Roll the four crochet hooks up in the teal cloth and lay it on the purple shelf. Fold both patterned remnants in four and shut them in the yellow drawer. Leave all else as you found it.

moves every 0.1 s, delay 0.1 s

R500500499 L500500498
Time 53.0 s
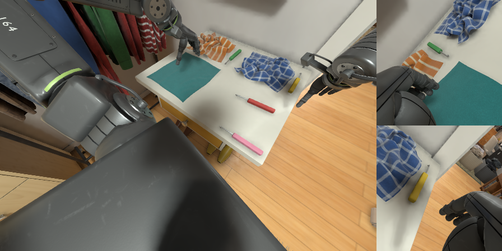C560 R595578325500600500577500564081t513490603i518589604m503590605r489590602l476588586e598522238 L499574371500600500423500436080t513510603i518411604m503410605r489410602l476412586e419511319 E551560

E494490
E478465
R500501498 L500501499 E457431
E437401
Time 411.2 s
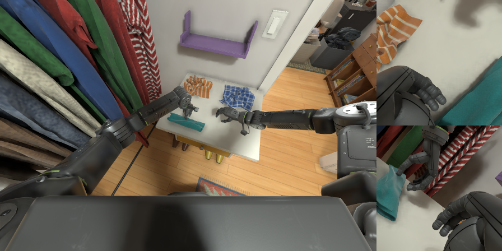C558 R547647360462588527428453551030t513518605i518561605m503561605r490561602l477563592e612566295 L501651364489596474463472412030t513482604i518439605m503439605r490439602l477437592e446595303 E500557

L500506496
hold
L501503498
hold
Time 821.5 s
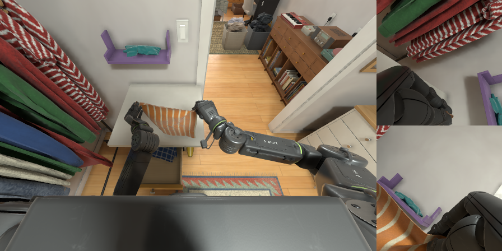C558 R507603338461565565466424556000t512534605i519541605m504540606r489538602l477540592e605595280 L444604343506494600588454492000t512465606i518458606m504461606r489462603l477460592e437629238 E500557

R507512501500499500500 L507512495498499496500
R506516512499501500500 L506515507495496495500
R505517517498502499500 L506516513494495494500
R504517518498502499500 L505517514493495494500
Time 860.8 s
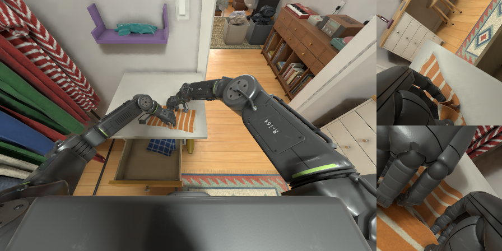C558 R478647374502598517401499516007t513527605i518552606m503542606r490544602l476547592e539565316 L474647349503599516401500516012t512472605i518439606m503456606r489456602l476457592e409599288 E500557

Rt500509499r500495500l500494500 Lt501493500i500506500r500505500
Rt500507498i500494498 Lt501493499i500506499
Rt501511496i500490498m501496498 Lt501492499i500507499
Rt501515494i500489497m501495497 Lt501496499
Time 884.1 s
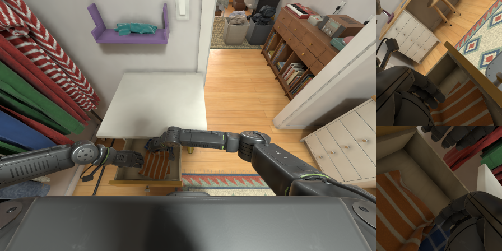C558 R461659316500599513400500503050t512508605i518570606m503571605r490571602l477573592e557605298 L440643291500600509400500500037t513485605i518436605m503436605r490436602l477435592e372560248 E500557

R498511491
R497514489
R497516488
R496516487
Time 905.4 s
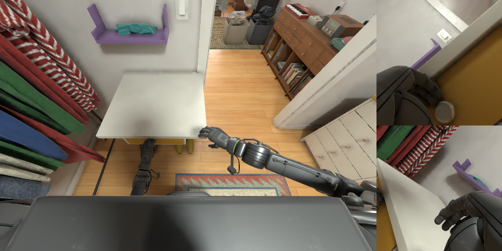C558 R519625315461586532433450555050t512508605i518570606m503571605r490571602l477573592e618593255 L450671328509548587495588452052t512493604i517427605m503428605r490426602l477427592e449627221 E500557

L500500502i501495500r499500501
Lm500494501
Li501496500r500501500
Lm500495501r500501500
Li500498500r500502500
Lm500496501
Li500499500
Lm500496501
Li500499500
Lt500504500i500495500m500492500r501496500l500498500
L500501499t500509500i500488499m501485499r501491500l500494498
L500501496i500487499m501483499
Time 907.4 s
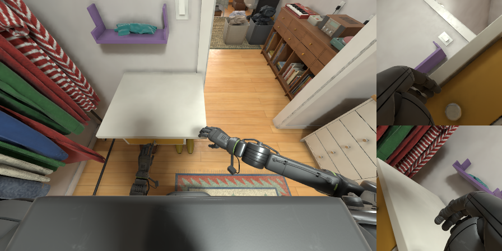C558 R518626314461586532433450555050t512508605i518570606m503571605r490571602l477573592e618593255 L449669317509549587495587451071t512501604i518419605m504416605r490419602l477419589e450624212 E500557

L492483462498502501500
L492483463498502500500
L493486468498501500500
L494489476499501500500
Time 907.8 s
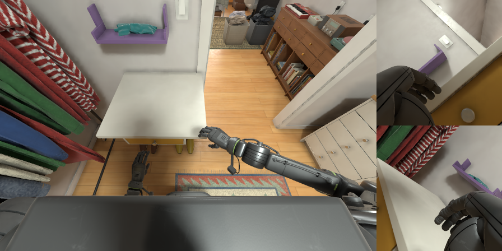C558 R518625314461586532433450555050t512508605i518570606m503571605r490571602l477573592e618593255 L447663304511552585493585448069t512501604i518419605m504419605r490419602l477419589e449618200 E500557

L496494485
hold
hold
L500501500500500500500
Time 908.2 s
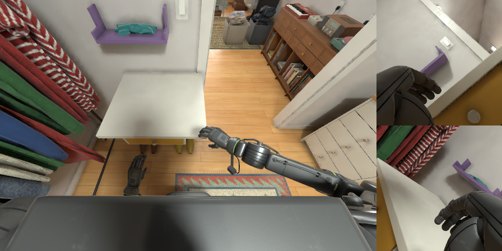C558 R519625314461586532433450555050t512508605i518570606m503571605r490571602l477573592e618593255 L446661299511553584493585448069t512502604i518419605m504419605r490419602l477419589e448614194 E500557

hold
hold
hold
hold
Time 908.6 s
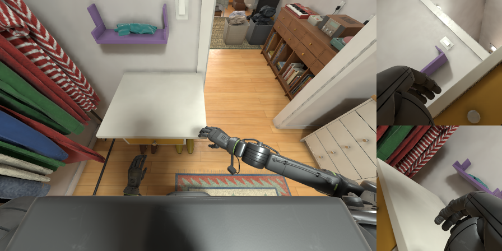C558 R519625314461586532433450555050t512508605i518570606m503571605r490571602l477573592e618593255 L446661299511553584493585448069t512502604i518419605m504419605r490419602l477419589e448614194 E500557

hold
hold
hold
hold
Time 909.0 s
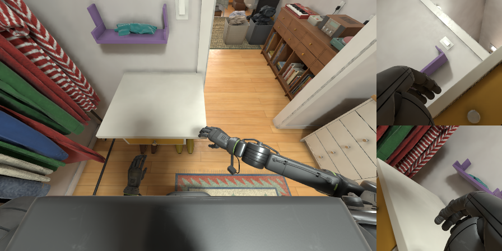C558 R519625314461586532433450555050t512508605i518570606m503571605r490571602l477573592e618593255 L446661299511553584493585448069t512502604i518419605m504419605r490419602l477419589e448614194 E500557

done
